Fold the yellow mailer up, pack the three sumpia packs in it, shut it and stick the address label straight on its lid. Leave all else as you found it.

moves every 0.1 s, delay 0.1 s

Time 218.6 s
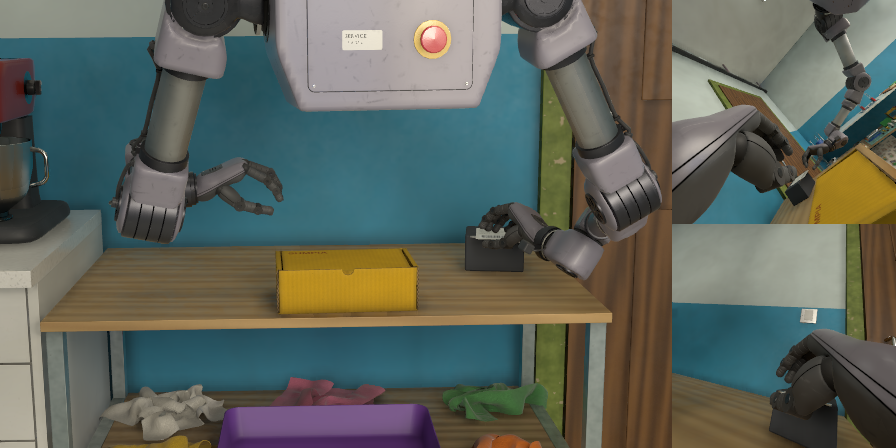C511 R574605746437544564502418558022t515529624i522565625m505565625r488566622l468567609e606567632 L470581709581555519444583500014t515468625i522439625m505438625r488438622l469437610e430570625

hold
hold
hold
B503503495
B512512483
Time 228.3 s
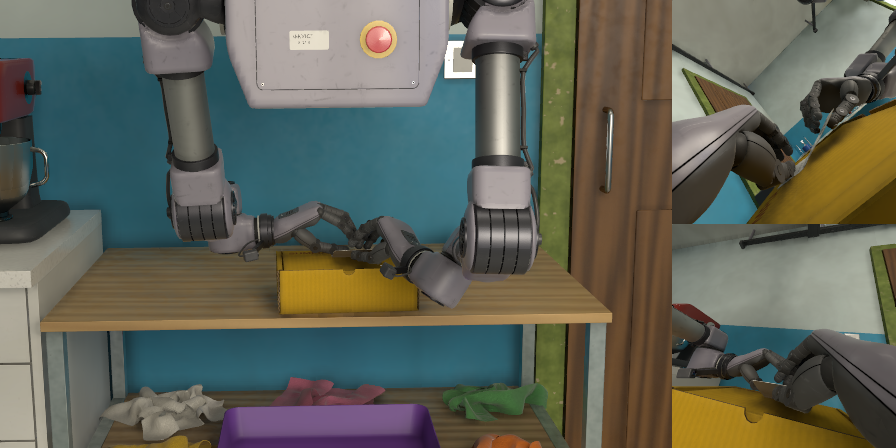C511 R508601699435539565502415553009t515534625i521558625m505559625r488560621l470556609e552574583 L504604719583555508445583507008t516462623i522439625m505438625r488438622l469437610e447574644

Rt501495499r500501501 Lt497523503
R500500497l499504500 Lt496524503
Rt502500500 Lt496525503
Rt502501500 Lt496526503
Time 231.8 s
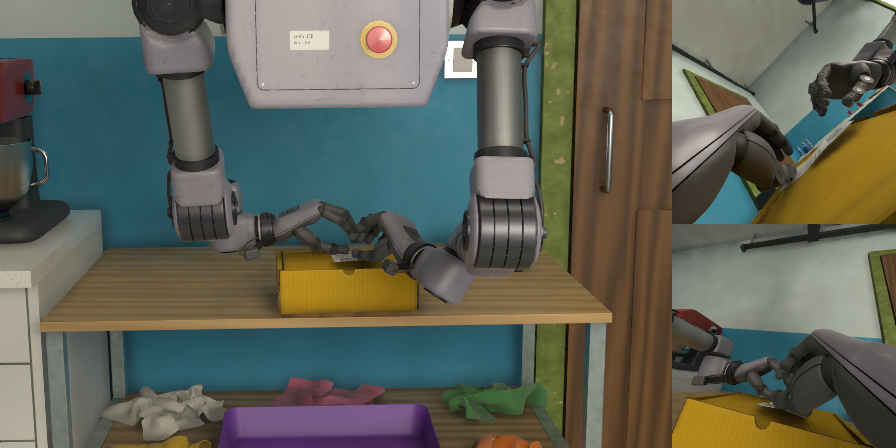C511 R509598691435539565502415553014t515532624i522561626m505561625r488562622l469563609e551570574 L504603719583554508445583507012t516466624i522439625m505438625r488438622l469437610e447574644

hold
hold
hold
hold
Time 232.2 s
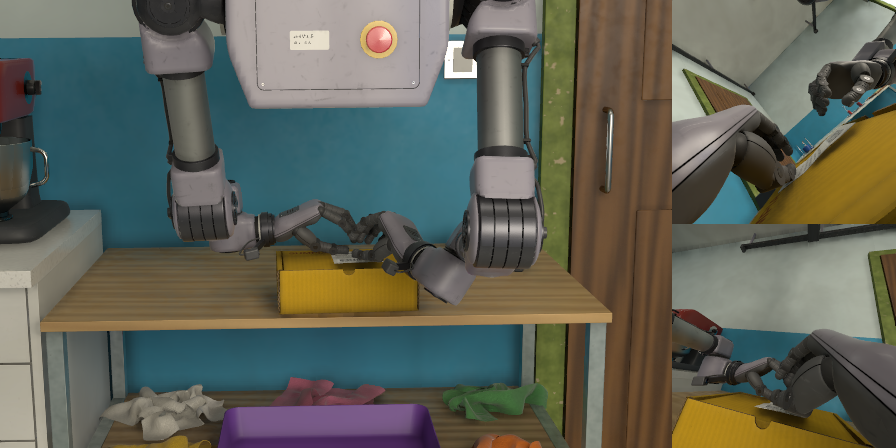C511 R509598691435539565502415553014t515532624i522561626m505561625r488562622l469563609e551570574 L504603719583555508445583507012t515465623i522439625m505438625r488438622l469437610e447574644

hold
hold
R509497514495496499500
R518495530491493497500 Lt495534502
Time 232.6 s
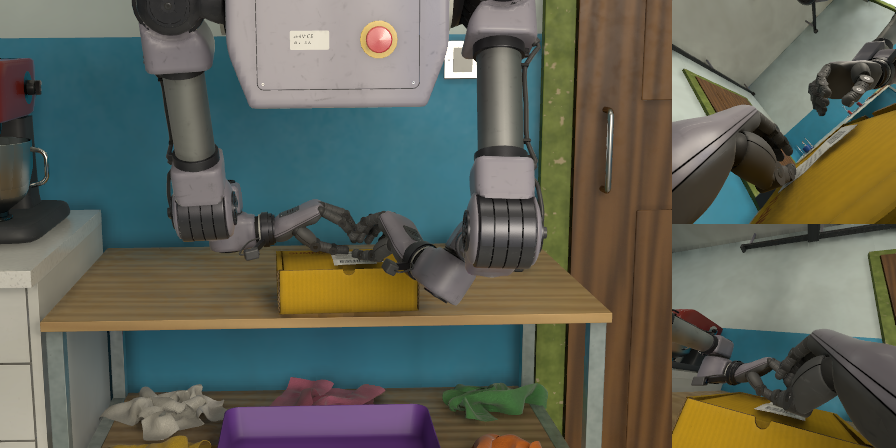C511 R509598691434539564502416554014t515532624i522561626m505561625r488562622l469563609e551570574 L504603719583555508445583507012t515465623i522439625m505438625r488438622l469437610e447574644

R514500540493495497500
R502510539 Lt496534502
R497516525
R498516510
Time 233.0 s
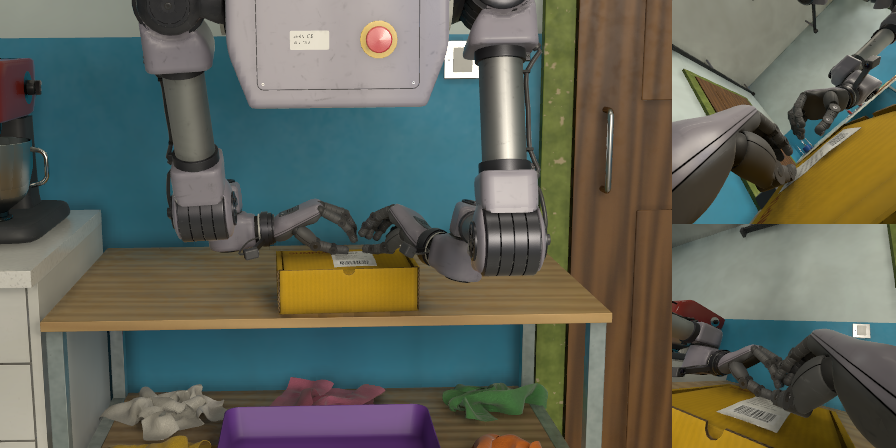C511 R513600707431546556496420560014t515532624i522561626m505561625r488562622l469563609e556575587 L504603720583555508445583507012t516466624i522439625m505438625r488438622l469437610e447574644

R500513500
R500508498 Lt495533501
R500504494 Lt495532501
R500503489t498496501
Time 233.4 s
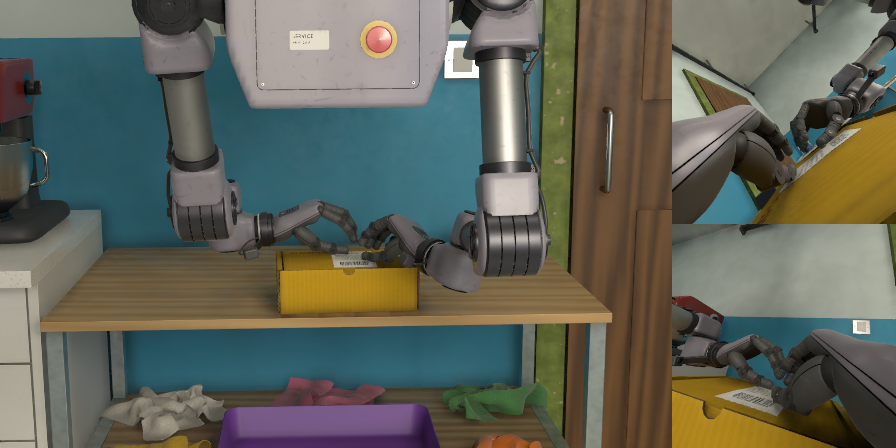C511 R513604708431546557496420560011t516536623i522561626m505561625r488562622l469563609e557576591 L504603719583555508445583507013t515466624i522439625m505438625r488438622l469437610e447574644

R500503485t498494502 Lt495532501
R500502484t498493502 L498507497t495532501
R500502485t498492502 L500506491
R500502486t498491502 L501504485t496531502
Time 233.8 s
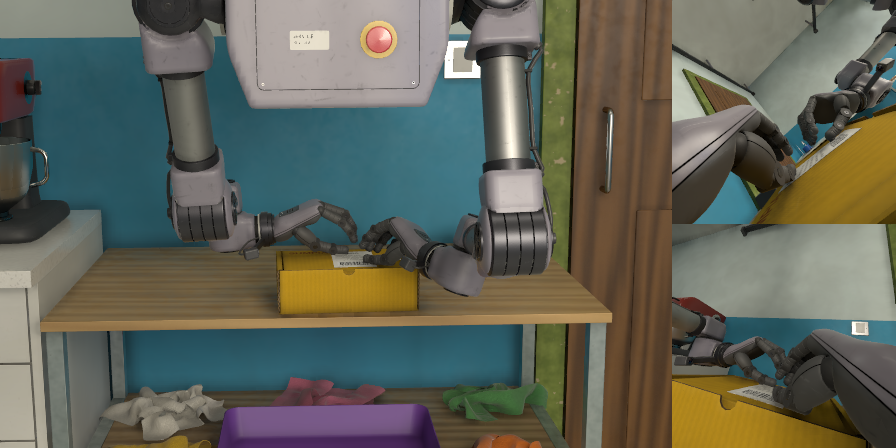C511 R514604703432546557496420560010t515537624i522561626m505561625r488562622l469563609e557575587 L504603719583555508445583507013t514466624i522439625m505438625r488438622l469437610e447574644

R500503489t498490502 L501505480
Rt498489502 L500507478t502527502
L500508483t505524501
Rt499488502 Lt508522501
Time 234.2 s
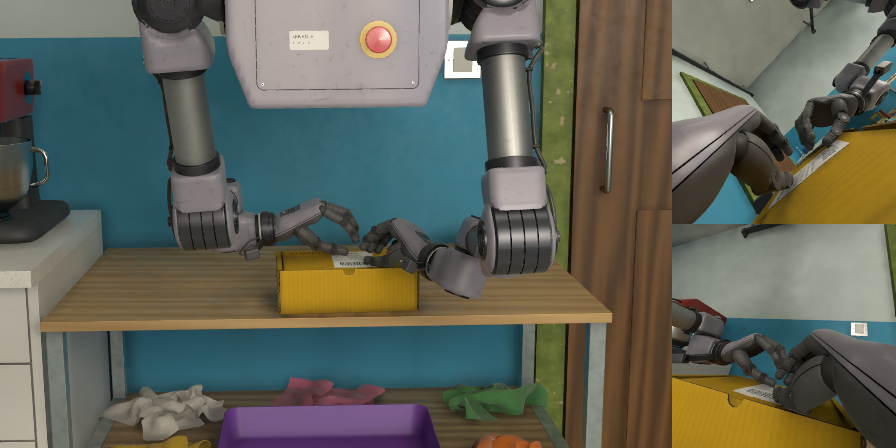C511 R514604700432546557496420560010t515537624i522561626m505561625r488562622l469563609e558574584 L505602714583555510444583508019t507473625i522439625m505438625r488438622l469437610e449576637

Rt499487502 Lt509521502
Rt499486502 Lt511519502
R500501497t499486503 Lt512518502
Rt499485503 Lt511517502
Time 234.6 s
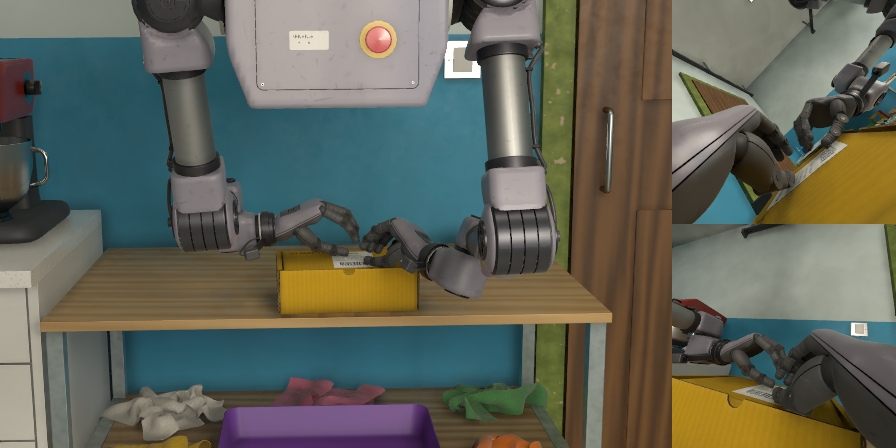C511 R514604701432546557496420560011t515536623i522561626m505561625r488562622l469563609e558574584 L505602713583555509444583508019t511472625i522439625m505438625r488438622l469437610e449576636

L500508493t510517502
Rt498486502 Lt509516502
Lt508516502
Rt498484501i500502500m500502500r500502500l500502500 L500505495t506516502
